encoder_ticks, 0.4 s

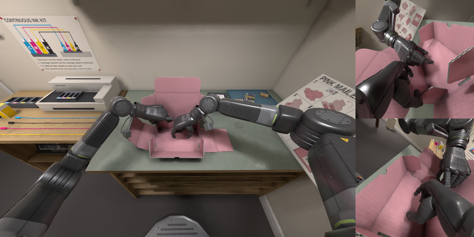R joints 91 32 -94 91 109 -51 -38, 486 -25 34, -2 2 -100, 4 100 2, 32, tips 15 14 124, 15 80 126, 6 44 73, -10 41 64, -22 39 58. L joints 53 29 -36 98 75 -68 -57, 547 63 73, 42 -20 -88, 5 98 -20, 23, tips 17 -20 106, 17 -74 107, 6 -43 74, -10 -41 66, -21 -39 59. Torso joints 219. Base. Head -1 38. Camera 135 -1 508, 71 -1 -70, -1 -100 0
3086,2415,974,3083,3287,1466,1615,32,15,14,124,15,80,126,6,44,73,-10,41,64,-22,39,58,2647,2381,1634,3163,2903,1275,1400,23,17,-20,106,17,-74,107,6,-43,74,-10,-41,66,-21,-39,59,219,0,0,2048,2039,2483

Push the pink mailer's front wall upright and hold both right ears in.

3050,2476,1032,3099,3370,1505,1681,34,16,13,124,15,80,126,6,44,74,-10,40,66,-21,39,59,2636,2379,1634,3151,2908,1283,1389,26,22,-18,107,17,-74,107,6,-44,75,-10,-41,66,-21,-40,60,219,0,0,2048,2038,2483
